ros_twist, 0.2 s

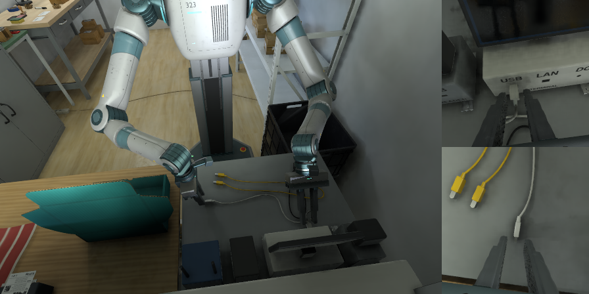R 594 -113 43, 0 17 -98, 100 -1 0, 28. L 743 245 63, 65 -2 -76, -2 -100 0, 28. Base. Camera 1012 -55 788, -67 5 -74, 13 99 -5

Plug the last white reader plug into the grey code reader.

right_twist: {linear: {x: -0.001, y: -0.005, z: -0.072}, angular: {x: 0.00, y: 0.00, z: 0.00}}
right_gripper: {position: 0.028}
left_twist: {linear: {x: -0.077, y: 0.002, z: 0.108}, angular: {x: 0.00, y: 0.00, z: 0.00}}
left_gripper: {position: 0.028}
cmd_vel: {linear: {x: 0.000, y: 0.000}, angular: {z: 0.00}}
